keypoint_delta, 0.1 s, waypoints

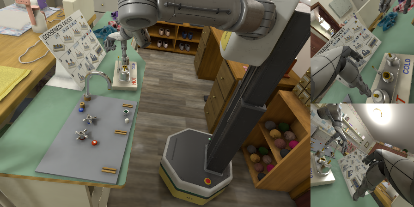R -132 448 1217, -40 79 -47, -52 -62 -59, 104, tips 9 -10 133, 25 112 135, 6 113 135, -11 113 131. L -144 479 915, -7 100 4, 83 8 -55, 104, tips 9 10 133, 25 -111 135, 7 -109 135, -11 -44 71. Base. Camera 1479, 8 66 75, 99 -12 0

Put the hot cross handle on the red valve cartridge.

R500500500t500500500i500500500m500500500r500500500 L499496491489499507509501494t501492501i500503500m500507500r500500499 B500500500
